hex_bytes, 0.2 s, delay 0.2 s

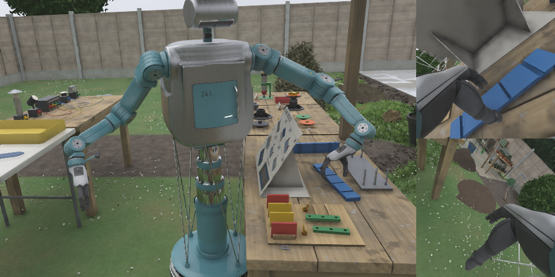R -513 648 1191, 0 100 0, 33 0 -94, 96, tips 15 -12 123, 21 106 124, 4 106 125. L 508 628 1297, 0 100 0, 100 0 10, 74, tips 15 -2 125, 21 -91 126, 4 -91 125. Base. Camera 655, -1 32 95, 100 4 0

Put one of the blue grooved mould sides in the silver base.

8008008008008008000008008008008008008008008008008017FA8388008008003A8800800800800800800800800800800800800
